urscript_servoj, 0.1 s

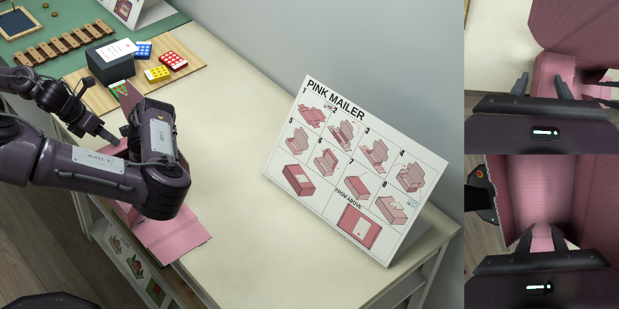R joints 60 36 -89 97 -69 -22 52, 408 -98 871, 0 11 -99, 100 4 1, 40. L joints -1 41 -39 117 -21 -54 84, 421 102 892, 51 -22 -83, 5 -96 29, 54. Torso joints 846. Base. Camera -63 -1048 2090, 43 54 -73, 78 -62 0
servoj([1.0485, 0.6298, -1.5544, 1.6926, -1.2081, -0.3910, 0.9128]) # right
rq_move(163) # right
servoj([-0.0233, 0.7212, -0.6877, 2.0450, -0.3637, -0.9411, 1.4693]) # left
rq_move(131) # left
set_torso([0.846])
set_base([0.000, 0.000, 0.0000])

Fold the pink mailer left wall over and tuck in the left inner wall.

servoj([1.0436, 0.6273, -1.5614, 1.6838, -1.2060, -0.3938, 0.9071]) # right
rq_move(161) # right
servoj([0.0326, 0.6953, -0.8114, 1.9854, -0.2078, -0.9949, 1.3574]) # left
rq_move(138) # left
set_base([0.000, 0.000, -0.0002])
